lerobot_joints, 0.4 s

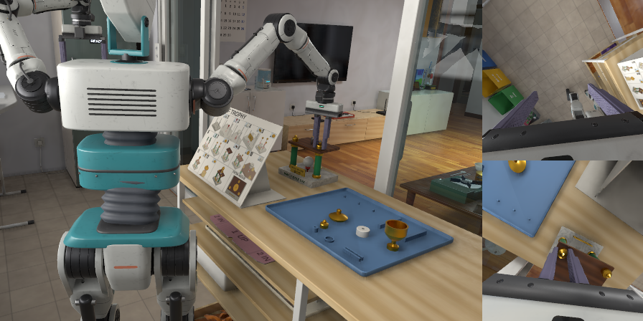R joints -32 143 -46 78 2 55 164, 326 -654 158, 0 0 -100, 66 75 0, 24. L joints 141 31 -123 77 -49 99 -143, 476 224 382, 0 0 -100, 0 -100 0, 128. Torso joints 391. Base. Camera -1091 -178 567, 94 -12 -32, -11 -99 5
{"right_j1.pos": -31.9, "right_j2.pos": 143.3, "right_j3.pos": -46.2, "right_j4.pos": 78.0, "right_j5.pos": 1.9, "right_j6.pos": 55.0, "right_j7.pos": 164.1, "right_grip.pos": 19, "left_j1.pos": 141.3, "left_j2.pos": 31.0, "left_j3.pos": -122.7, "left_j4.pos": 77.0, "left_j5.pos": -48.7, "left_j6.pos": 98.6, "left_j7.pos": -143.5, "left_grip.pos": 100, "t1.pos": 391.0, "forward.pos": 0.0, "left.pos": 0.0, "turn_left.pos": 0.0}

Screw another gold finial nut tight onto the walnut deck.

{"right_j1.pos": -31.7, "right_j2.pos": 142.8, "right_j3.pos": -46.0, "right_j4.pos": 78.0, "right_j5.pos": 2.0, "right_j6.pos": 54.9, "right_j7.pos": 163.8, "right_grip.pos": 31, "left_j1.pos": 141.3, "left_j2.pos": 30.9, "left_j3.pos": -122.7, "left_j4.pos": 76.9, "left_j5.pos": -48.7, "left_j6.pos": 98.7, "left_j7.pos": -143.5, "left_grip.pos": 100, "t1.pos": 390.8, "forward.pos": 0.0, "left.pos": 0.0, "turn_left.pos": 0.0}
